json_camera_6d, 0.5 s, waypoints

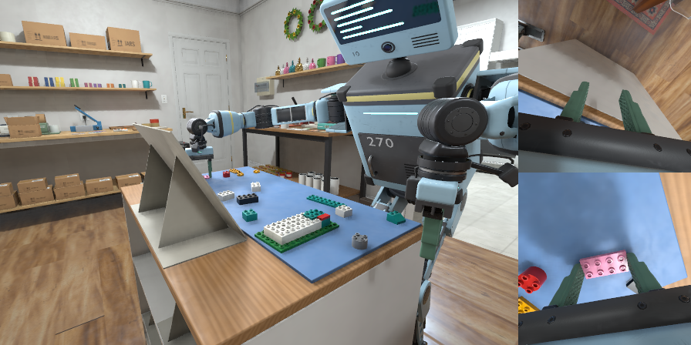R -248 13 1123, 3 97 26, -96 10 -28, 63. L 293 124 447, 2 97 24, -63 20 -75, 45. Base. Camera 304, -2 -97 -24
{"right": {"position": [-0.248, 0.013, 1.123], "rotation": [0.293, 0.235, -0.927, -0.955, 0.104, -0.276], "gripper": 0.063}, "left": {"position": [0.293, 0.124, 0.447], "rotation": [0.777, 0.139, -0.614, -0.630, 0.200, -0.751], "gripper": 0.045}, "base": [0.000, 0.000, 0.000]}

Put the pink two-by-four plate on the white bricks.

{"right": {"position": [-0.215, -0.002, 1.060], "rotation": [0.169, 0.245, -0.955, -0.985, 0.071, -0.156], "gripper": 0.053}, "left": {"position": [0.293, 0.124, 0.447], "rotation": [0.777, 0.139, -0.614, -0.630, 0.200, -0.751], "gripper": 0.045}, "base": [0.000, 0.000, 0.000]}
